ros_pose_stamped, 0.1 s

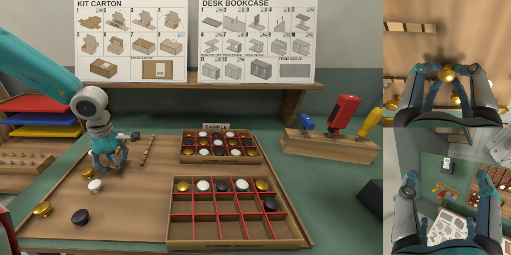R 496 -43 569, 24 -34 -91, 4 94 -34, 126, tips 0 -73 123, 72 0 123, 0 72 123, -72 0 123. L 292 472 36, 1 -1 -100, -13 -99 0, 29, tips 0 21 123, 23 0 123, 0 -21 123, -20 0 123. Base. Head 37 32. Camera 147 54 406, 68 51 -53, 60 -80 0
right_pose: {position: {x: 0.4958, y: -0.0428, z: 0.5687}, orientation: {x: 0.000, y: 0.977, z: -0.176, w: 0.124}}
right_gripper: {position: 0.1261}
right_thumb: {thumb_x: 0.0000, thumb_y: -0.0726, thumb_z: 0.1232}
right_index: {index_x: 0.0724, index_y: 0.0000, index_z: 0.1233}
right_middle: {middle_x: 0.0000, middle_y: 0.0724, middle_z: 0.1233}
right_ring: {ring_x: -0.0724, ring_y: 0.0000, ring_z: 0.1233}
left_pose: {position: {x: 0.2918, y: 0.4722, z: 0.0360}, orientation: {x: 0.998, y: -0.066, z: 0.006, w: 0.002}}
left_gripper: {position: 0.0292}
left_thumb: {thumb_x: 0.0000, thumb_y: 0.0213, thumb_z: 0.1232}
left_index: {index_x: 0.0228, index_y: 0.0000, index_z: 0.1232}
left_middle: {middle_x: 0.0000, middle_y: -0.0213, middle_z: 0.1231}
left_ring: {ring_x: -0.0201, ring_y: 0.0000, ring_z: 0.1234}
base: {forward: 0.0000, left: 0.0000, turn_left: 0.000}
head: {pan: 0.647, tilt: 0.560}

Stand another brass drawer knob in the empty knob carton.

right_pose: {position: {x: 0.4960, y: -0.0429, z: 0.5687}, orientation: {x: 0.000, y: 0.977, z: -0.176, w: 0.124}}
left_pose: {position: {x: 0.2919, y: 0.4722, z: 0.0362}, orientation: {x: 0.998, y: -0.066, z: 0.006, w: 0.002}}
left_gripper: {position: 0.0142}
left_thumb: {thumb_x: 0.0000, thumb_y: 0.0157, thumb_z: 0.1213}
left_index: {index_x: 0.0136, index_y: 0.0000, index_z: 0.1200}
left_middle: {middle_x: 0.0000, middle_y: -0.0155, middle_z: 0.1208}
left_ring: {ring_x: -0.0149, ring_y: 0.0000, ring_z: 0.1210}
base: {forward: -0.0003, left: 0.0000, turn_left: 0.000}
